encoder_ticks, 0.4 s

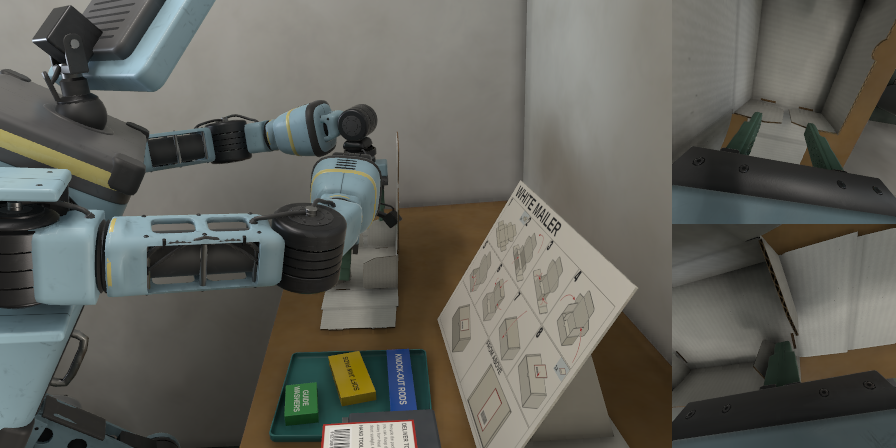R joints 112 3 -81 72 85 -89 88, 533 57 34, -10 15 -98, -36 -93 -10, 0. L joints 117 30 -77 69 81 -97 -74, 639 229 81, 1 0 -100, -93 37 -1, 60. Torso joints 319. Base. Camera 271 -930 497, 24 91 -33, 96 -28 -9
3321,2087,1126,2863,3019,1038,3046,0,3376,2392,1167,2836,2973,948,1209,60,319,0,0,2048

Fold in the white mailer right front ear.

3329,1998,1124,2742,3045,992,3020,0,3363,2388,1159,2824,2970,954,1202,62,318,0,0,2048
